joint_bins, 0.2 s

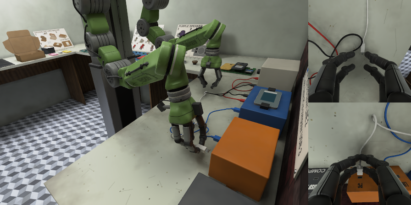R joints 12 -1 43 74 142 122 37, 572 -284 896, 30 1 -95, 0 100 1, 0, tips 18 -4 146, 18 5 146, -18 13 146, -18 -12 146. L joints -8 -30 77 65 58 -145 76, 439 147 900, 0 0 -100, -98 -19 0, 22, tips 19 19 147, 18 -19 147, -18 -19 147, -18 19 146. Torso joints 722. Base. Camera 726 -621 1244, -57 66 -48, 78 63 -7

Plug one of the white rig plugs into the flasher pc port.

127 129 127 127 128 127 128 0 128 128 128 128 128 128 128 128 128 128 128 128 128 128 128 128 128 128 128 45 128 128 128 128 128 128 128 128 128 128 128 128 128 128 128 128
